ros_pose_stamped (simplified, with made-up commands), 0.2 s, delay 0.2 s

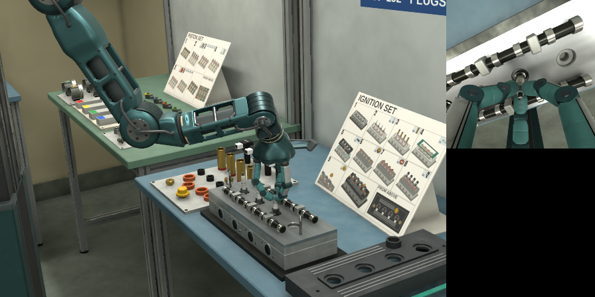R 523 -50 114, 0 0 -100, -61 -80 0, 6, tips 0 -12 151, 9 5 150, -10 6 150. Base. Camera 180 -1392 715, 16 93 -33, 98 -18 -6
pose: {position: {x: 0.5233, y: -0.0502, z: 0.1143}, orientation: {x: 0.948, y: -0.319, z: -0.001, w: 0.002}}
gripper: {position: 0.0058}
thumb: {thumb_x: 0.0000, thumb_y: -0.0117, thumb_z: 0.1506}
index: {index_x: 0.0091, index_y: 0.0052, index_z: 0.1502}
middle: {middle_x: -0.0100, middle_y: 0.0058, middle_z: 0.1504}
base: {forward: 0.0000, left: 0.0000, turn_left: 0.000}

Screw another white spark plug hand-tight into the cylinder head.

pose: {position: {x: 0.5239, y: -0.0493, z: 0.1150}, orientation: {x: 0.743, y: -0.669, z: 0.001, w: 0.000}}
gripper: {position: 0.0000}
thumb: {thumb_x: 0.0000, thumb_y: -0.0074, thumb_z: 0.1484}
index: {index_x: 0.0028, index_y: 0.0016, index_z: 0.1468}
middle: {middle_x: -0.0038, middle_y: 0.0022, middle_z: 0.1469}
